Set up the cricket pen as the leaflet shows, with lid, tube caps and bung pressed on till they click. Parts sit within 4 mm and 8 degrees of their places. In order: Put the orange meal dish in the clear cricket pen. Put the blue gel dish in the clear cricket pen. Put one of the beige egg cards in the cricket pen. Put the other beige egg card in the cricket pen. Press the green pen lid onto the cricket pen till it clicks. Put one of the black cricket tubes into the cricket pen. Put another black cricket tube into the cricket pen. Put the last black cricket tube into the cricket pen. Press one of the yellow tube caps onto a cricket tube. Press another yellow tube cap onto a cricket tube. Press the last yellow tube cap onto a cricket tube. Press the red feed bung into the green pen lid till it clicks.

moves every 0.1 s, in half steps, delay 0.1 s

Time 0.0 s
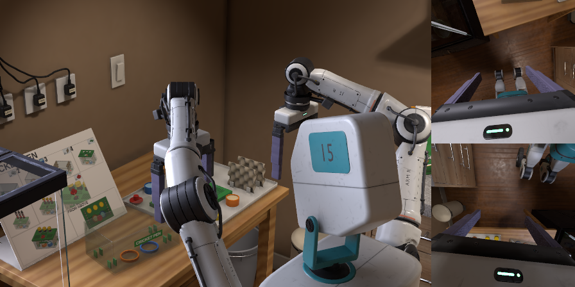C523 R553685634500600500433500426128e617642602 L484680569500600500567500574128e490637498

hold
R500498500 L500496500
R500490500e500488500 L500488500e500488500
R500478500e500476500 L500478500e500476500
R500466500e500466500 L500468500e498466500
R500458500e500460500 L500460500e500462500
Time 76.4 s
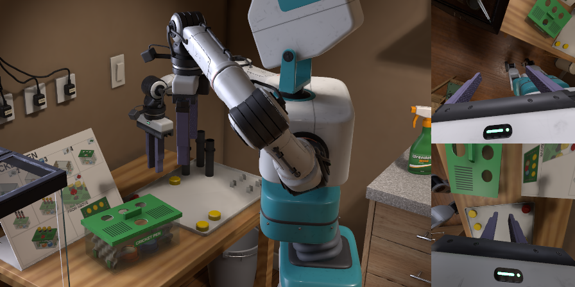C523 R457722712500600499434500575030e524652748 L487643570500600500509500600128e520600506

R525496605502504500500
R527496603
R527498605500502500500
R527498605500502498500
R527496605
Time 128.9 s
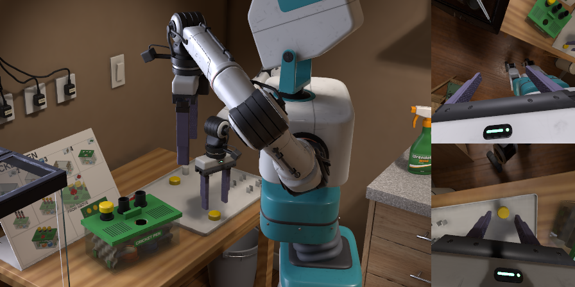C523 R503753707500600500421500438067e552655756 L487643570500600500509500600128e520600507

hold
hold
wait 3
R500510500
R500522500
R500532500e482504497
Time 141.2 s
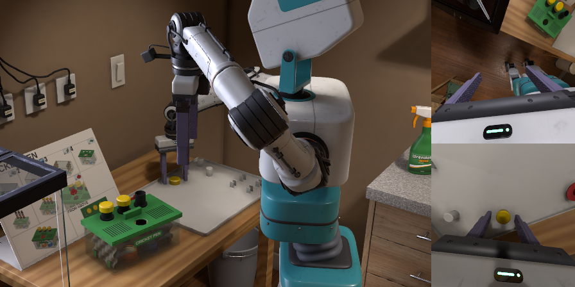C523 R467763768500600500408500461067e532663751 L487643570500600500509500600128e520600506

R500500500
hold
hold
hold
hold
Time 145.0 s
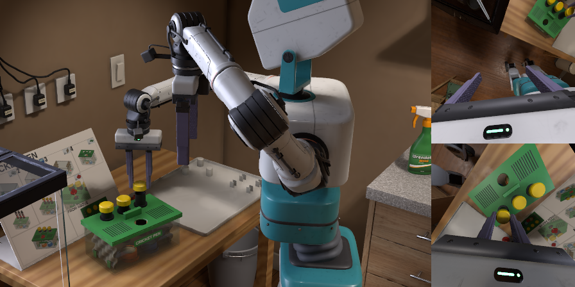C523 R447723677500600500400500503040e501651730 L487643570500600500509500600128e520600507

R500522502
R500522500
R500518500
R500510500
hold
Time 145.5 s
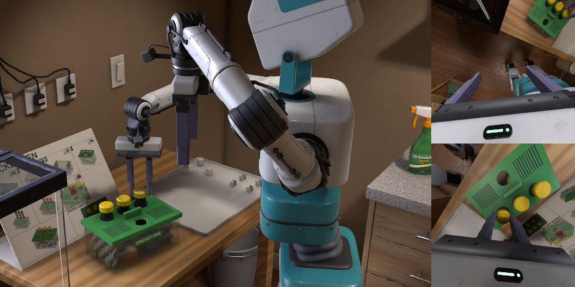C523 R447729677500600500400500503040e501654730 L487643570500600500509500600128e520600507

hold
R500504500
R500510500
R500514500
R500520500
R500526500
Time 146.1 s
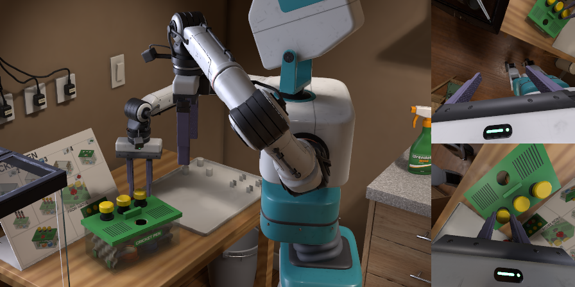C523 R447729677500600500400500503040e501654730 L487643570500600500509500600128e520600507

R500530500
hold
hold
hold
R500516500500502500511
R500504500
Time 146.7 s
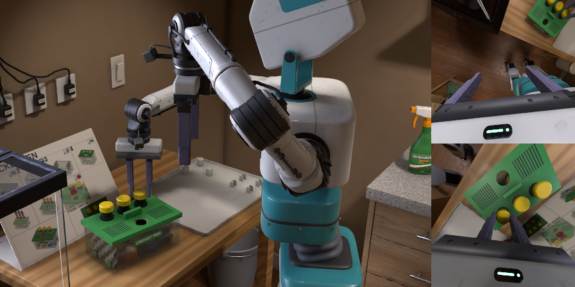C523 R447729677500600500400500503040e501655730 L487643570500600500509500600128e520600507

R500502500
hold
hold
R500498500
hold
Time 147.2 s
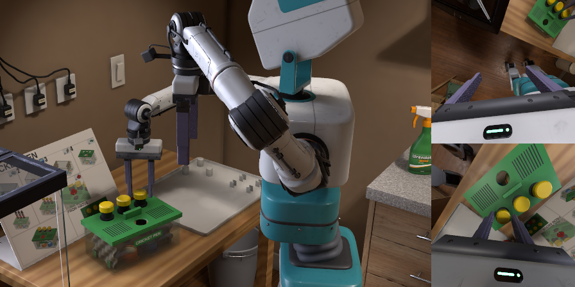C523 R447729677500600500400500504051e501655730 L487643570500600500509500600128e520600507

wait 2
R500486500
R500470502
R497456512500506500500
R495454530500514498500
R489476558500524498500
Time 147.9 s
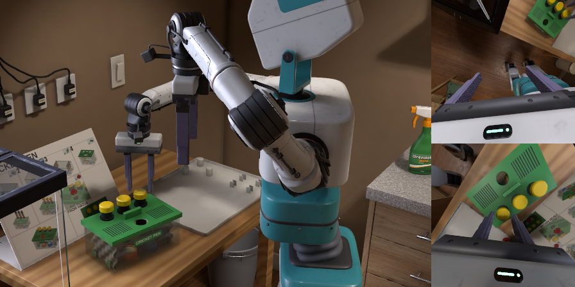C523 R447722679500600500400500507051e502651731 L487643570500600500509500600128e520600507

R484506583500530500500e529496529
R482522593500534500500e531502529
R482526595500536500483e525506523
R482530595500536500500
R482532595502536500500
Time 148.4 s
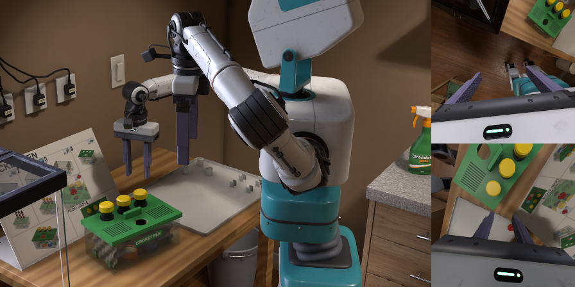C523 R443724699500600499406501533051e508651737 L487643570500600500509500600128e519600506

R482540595502534500500
R482550589500530502500
R484562577500520502500
R487572561502510502500
R492570540502504500500
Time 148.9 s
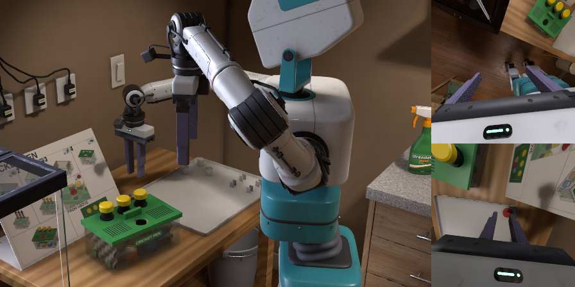C523 R438736724500600499419501559034e511656739 L487643570500600500509500600128e519600506

R495558520
R498540508
R500526504502500502500
R498516500
R498510498
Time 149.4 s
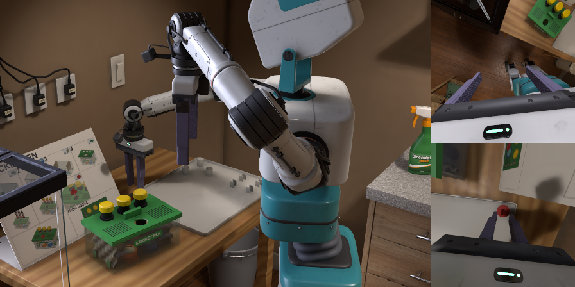C523 R437750730500600500420500560034e509662737 L487643570500600500509500600128e519599506

hold
hold
hold
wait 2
R500510500
R502522500
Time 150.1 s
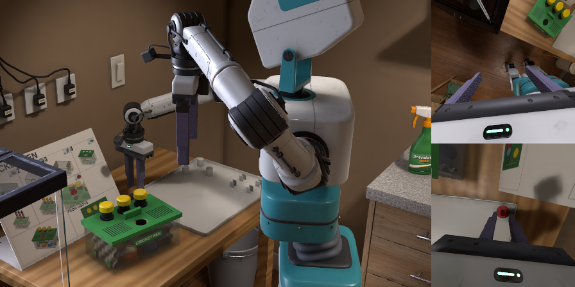C523 R437751730500600500420500560034e509663736 L487643570500600500509500600128e519599506

R502534500
R500538502
R500534500
R500524500
R500514500
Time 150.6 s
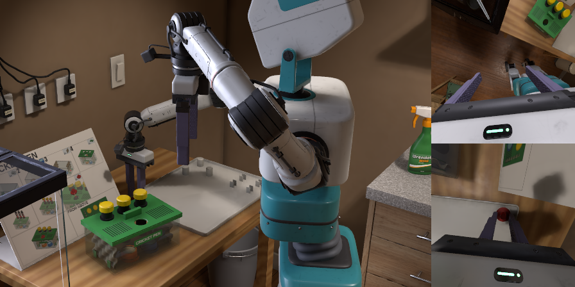C523 R437760730500600500420500560034e508667734 L487643570500600500509500600128e519599506

hold
hold
R500498500500500500466
hold
hold
hold
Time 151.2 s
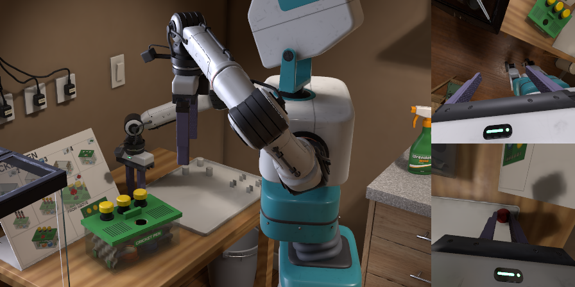C523 R437761730500600500420500560017e508668734 L487643570500600500509500600128e519599506

hold
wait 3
R500486500
R500466500
R500438498500502500500
R500416492
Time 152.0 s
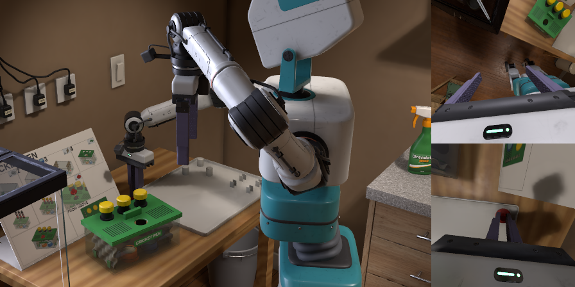C523 R437756730500600500420500560016e509664736 L487643570500600500509500600128e519600506

R503402482500504500500
R505400468498506498500
R510406452498506498500e506456510
R511416436500506498500
R514430421500506498500
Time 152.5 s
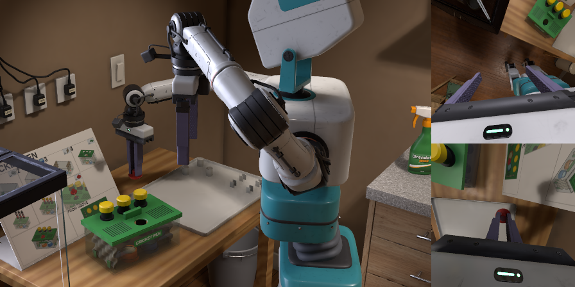C523 R439730721499600500423499564016e511653740 L487644570500600500509500600128e519600507

R514442407498506498500
R517458401500506500500
R517470399500506500500
R517474397498506498500
R517474395498506498500
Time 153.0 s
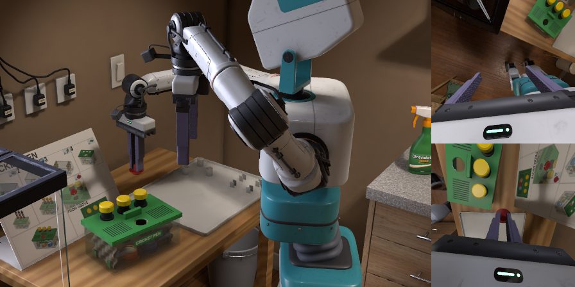C523 R443718698499600501427499568016e507649737 L487643570500600500509500600128e520600507

R519476395500506500500
R517478395500506500500
R517486395498504500500e460486450
R517500397498504500500
R516530407
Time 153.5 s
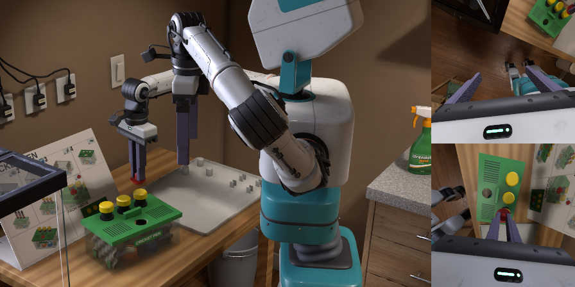C523 R447712670500600501431500572016e497646726 L487643570500600500509500600128e520600507

R514554421498502500500
R508564450
R503560476
R502546492
R500528496500500500500
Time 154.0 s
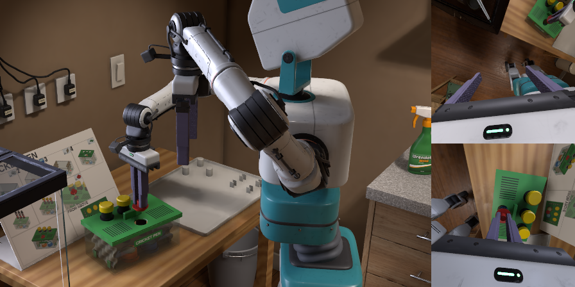C523 R450726652500600500432500573016e491653715 L487643570500600500509500600128e520600507

R500516500
R500510500
hold
hold
hold
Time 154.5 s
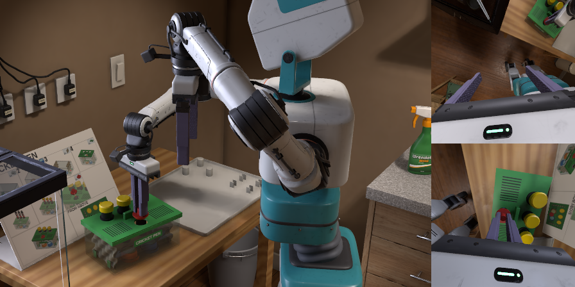C523 R450730652500600500432500573016e491655715 L487643570500600500509500600128e520600507

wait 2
R500508502
R500516502
R500518502
R500516500
R500516498
R500516498
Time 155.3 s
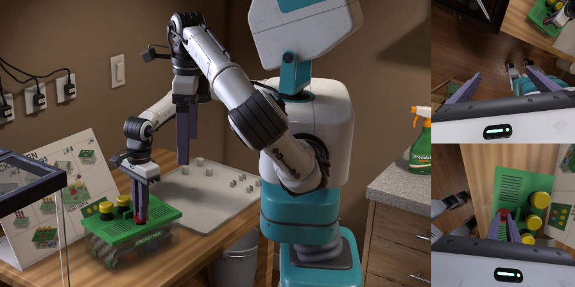C523 R450733652500600500432500573016e491656715 L487643570500600500509500600128e520600507

hold
hold
hold
R500504502
R500510502
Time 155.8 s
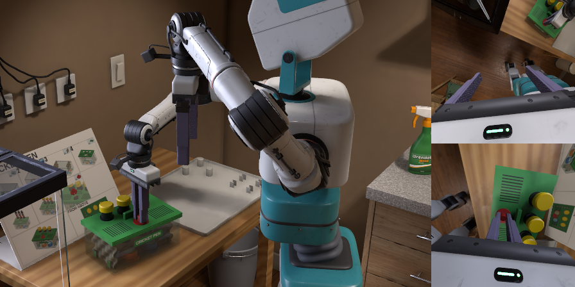C523 R450735652500600500432500573016e491657714 L487643570500600500509500600128e520600507

R500514500
R500520500
R500524500
R500528502
R500528502
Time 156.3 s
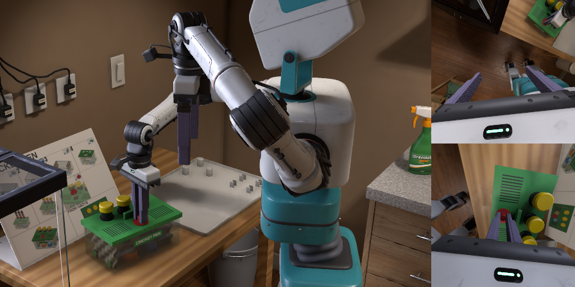C523 R450736652500600500432500573016e491658714 L487643570500600500509500600128e520600507

hold
hold
R500514500500500500514
R500504500
R500500500
hold
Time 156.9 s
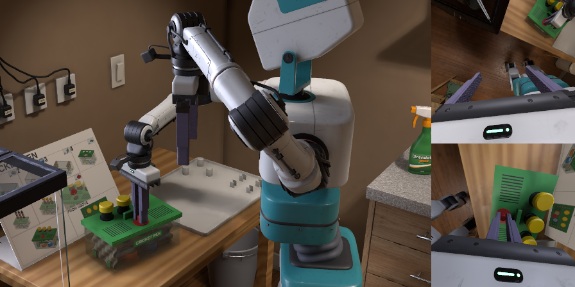C523 R450736652500600500432500573016e491658714 L487644570500600500509500600128e520600507

hold
hold
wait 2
R500488500
R500472500
R500446500
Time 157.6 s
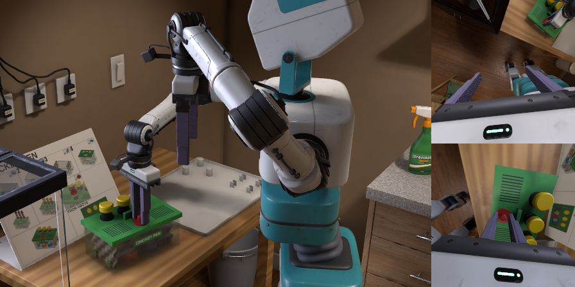C523 R450734652500600500432500573030e491656715 L487643570500600500509500600128e520600507

R502424500
R504408500
R508404498500500500540
R524410493500500498540
R539422488500500498540
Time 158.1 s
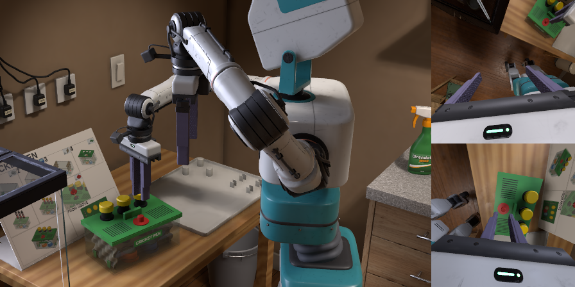C523 R452712652499600500432500573030e491645716 L487643570500600500509500600128e520600507

R541442488500500500540
R537464490502500500540
R526480493502500498540
R518488495500500498540
R512494497498500498520
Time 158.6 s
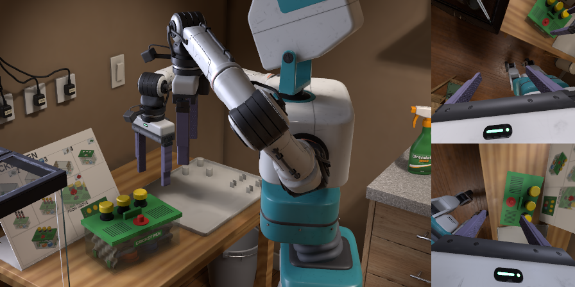C523 R461700649500600500432499573118e492640717 L487643570500600500509500600128e520600507

R506498498
R502500498500500500500
hold
R500500500
hold
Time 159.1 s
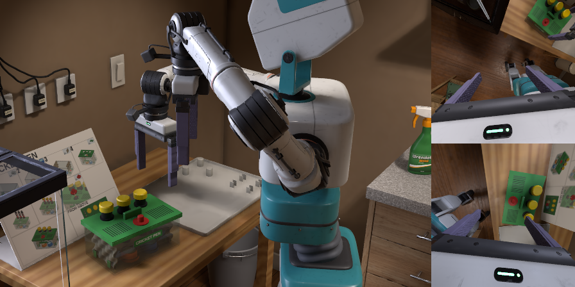C523 R462699648500600500432500573128e492640717 L487643570500600500509500600128e520600507

hold
hold
hold
hold
hold
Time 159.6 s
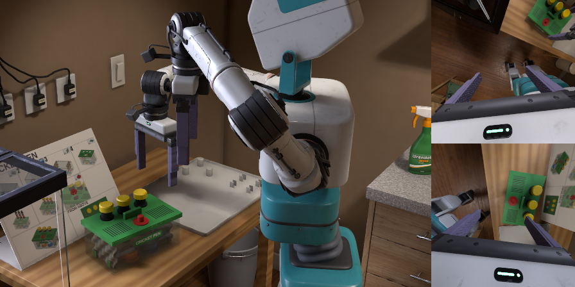C523 R462699648500600500432500573128e492640717 L487643570500600500509500600128e520600507

hold
hold
hold
hold
hold
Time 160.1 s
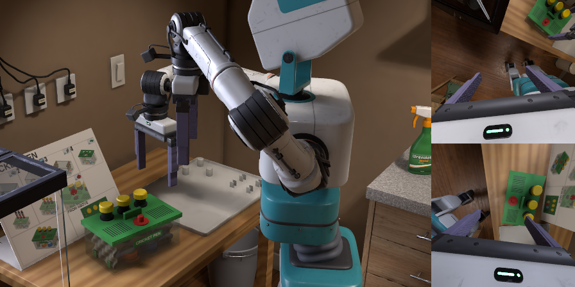C523 R462699648500600500432500573128e492640717 L487643570500600500509500600128e520600507

done
